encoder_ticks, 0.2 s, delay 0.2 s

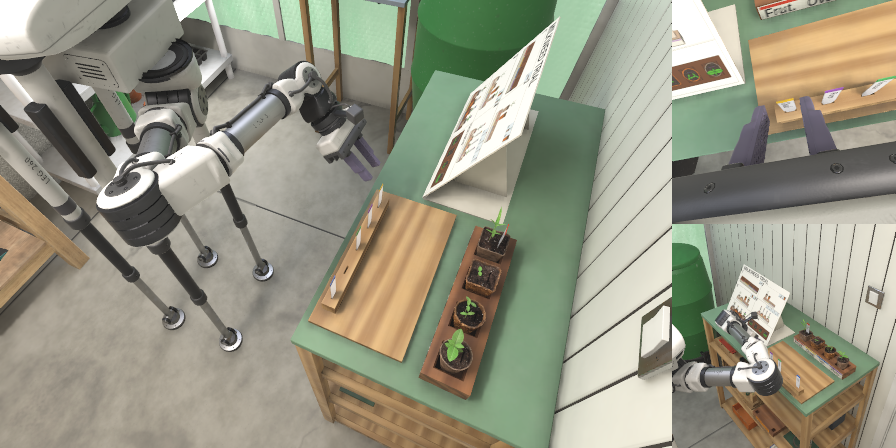R joints 68 103 -78 145 67 -83 -91, 655 14 151, 64 -8 -77, -13 -99 -1, 32. Torso joints 648. Base. Camera 798 -558 802, -21 53 -82, 95 31 -5
2827,3225,1159,3696,2813,1103,1012,32,648,0,0,2048

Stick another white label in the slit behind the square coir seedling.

2805,3193,1065,3677,2720,1130,1018,32,648,0,0,2048
